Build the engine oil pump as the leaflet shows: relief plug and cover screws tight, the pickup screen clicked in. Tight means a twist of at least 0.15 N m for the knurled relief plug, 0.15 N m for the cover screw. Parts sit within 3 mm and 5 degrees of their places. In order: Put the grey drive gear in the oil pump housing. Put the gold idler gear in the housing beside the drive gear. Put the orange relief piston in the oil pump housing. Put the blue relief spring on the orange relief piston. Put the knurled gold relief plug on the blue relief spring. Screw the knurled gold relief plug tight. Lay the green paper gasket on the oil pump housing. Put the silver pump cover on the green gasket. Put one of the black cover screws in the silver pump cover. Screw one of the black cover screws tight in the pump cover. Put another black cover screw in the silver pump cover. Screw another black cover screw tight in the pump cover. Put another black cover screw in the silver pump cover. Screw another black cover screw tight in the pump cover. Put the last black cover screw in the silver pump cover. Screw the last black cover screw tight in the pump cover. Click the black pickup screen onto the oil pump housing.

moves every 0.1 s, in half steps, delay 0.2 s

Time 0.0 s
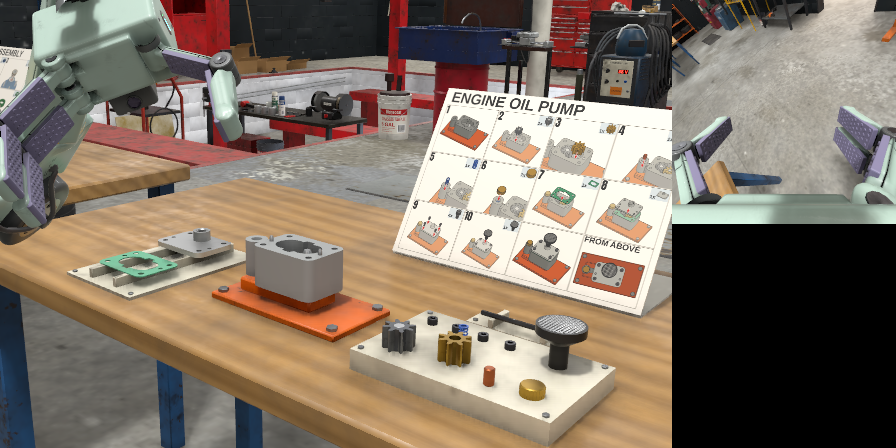C516 R466520366525555420406534494120e409548467

hold
B502503500
B508510500
B516520500
B523528500
B526532500
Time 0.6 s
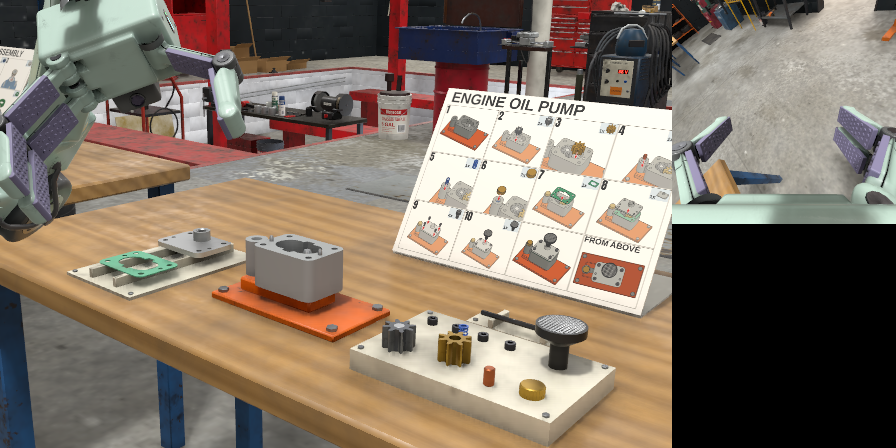C516 R467520371525555421406534494120e411548472

B525532500
B522529500
B517521500
B510512500
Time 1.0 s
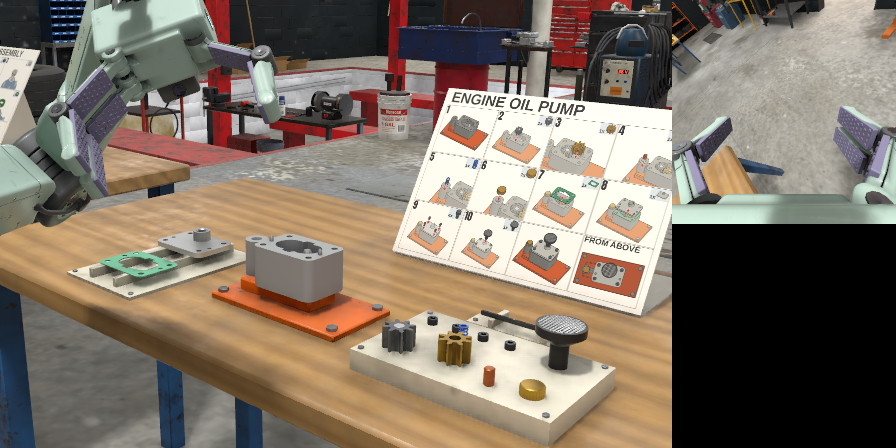C516 R472520388525555420406534494120e415548488

hold
hold
hold
hold
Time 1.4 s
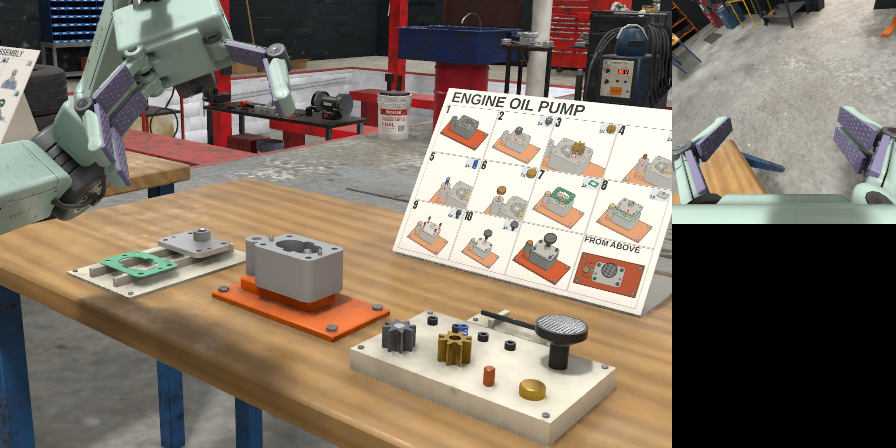C516 R473520391525555420406534494120e416548492

hold
hold
R501502502500500500460
R511508517506498501460
R523518538514494501460
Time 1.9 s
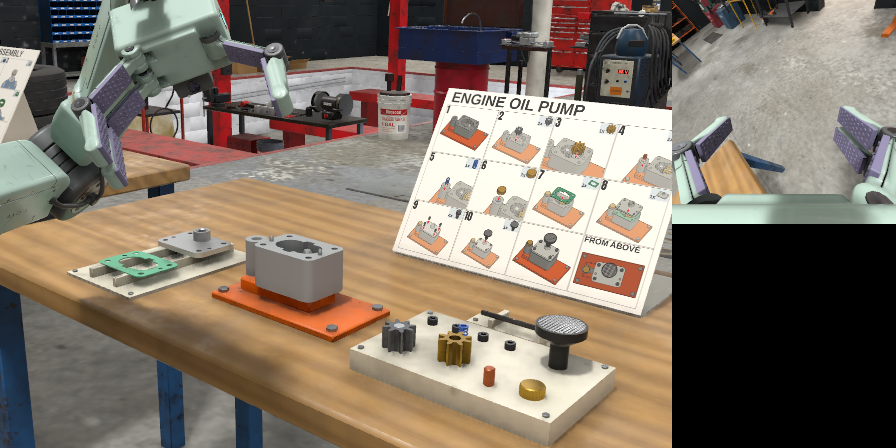C516 R473520391525555420406534494120e416548492

R538530562524488504460
R550538580532486505460
R557544593535482508460
R560548596537480511461
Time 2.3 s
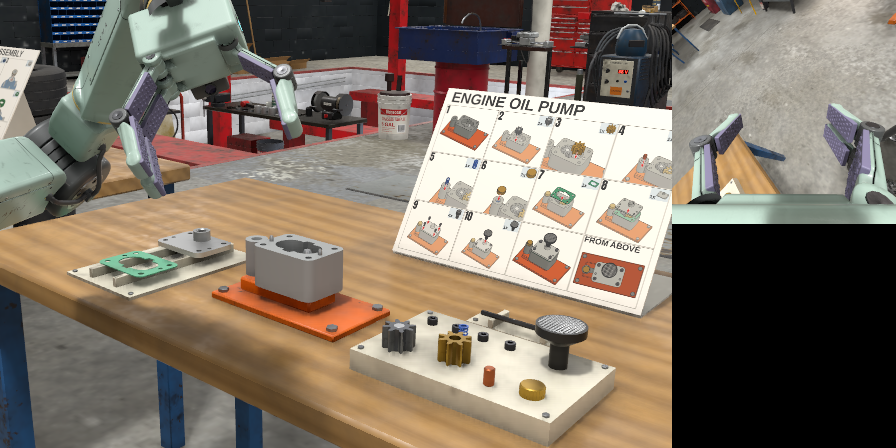C516 R479525401529565429406533493092e413544493

R562548602538478515500e493444501
R561546600537478517500e500440497
R561548600536476519500e511442494
R561548600536474522500e522442489
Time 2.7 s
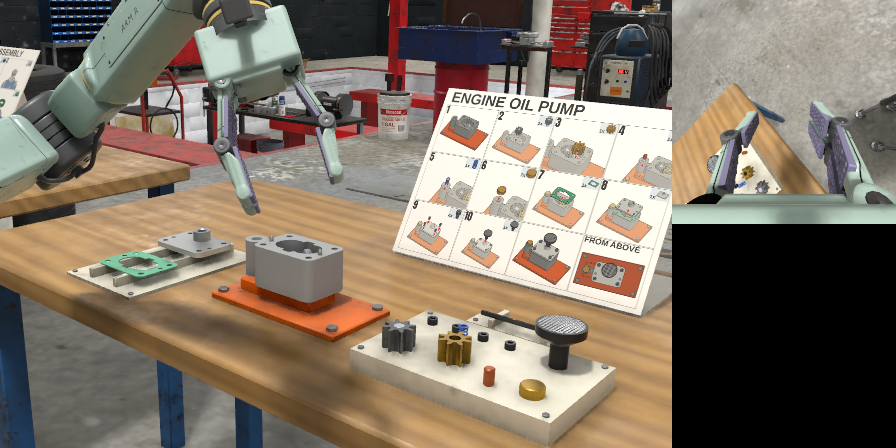C516 R491534422530583452405527488055e412534493

R561546600534472526500e533444486
R558546600533472528500e542446482
R558550597528472528500e552454478
R555556592526472528500e556468477
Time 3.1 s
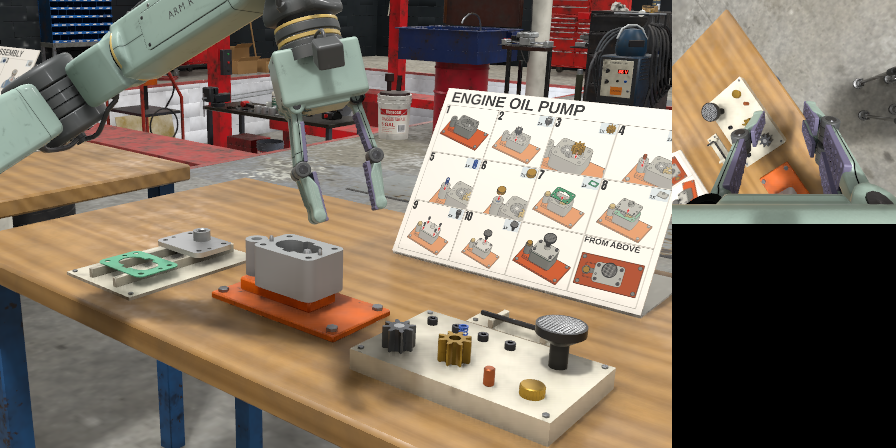C516 R504544443520596479404514475048e419523490

R546572576522476524500e550490482
R533586553517482517500e538514490
R518578529510490510500e523522497
R507560512
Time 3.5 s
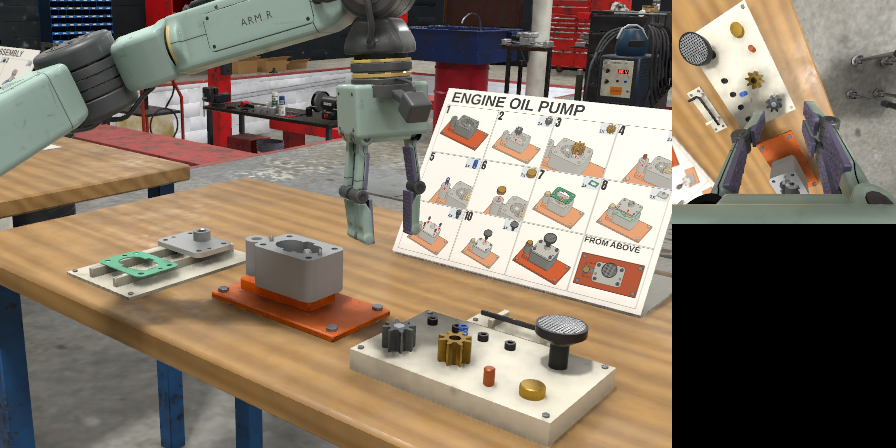C516 R515558461503600497409501459048e430521486

R503534503502498499500
R502514499
R502502499
hold
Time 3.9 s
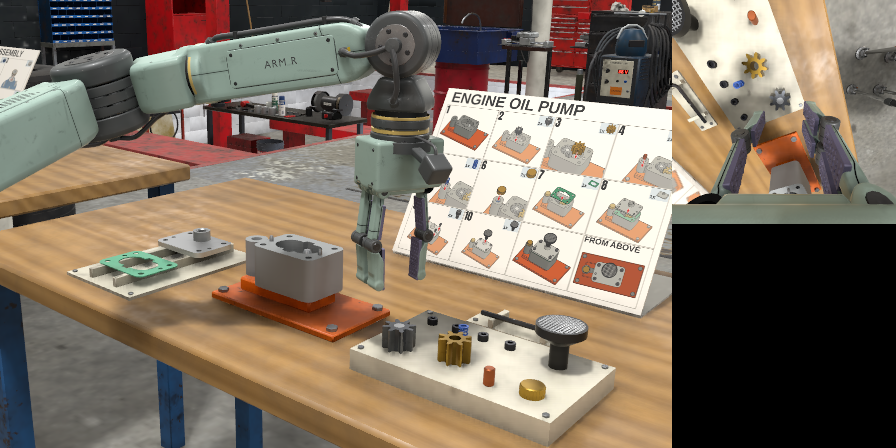C516 R516569464500600500410500456048e430524487

hold
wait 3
R504514499
R509530498
R510548497
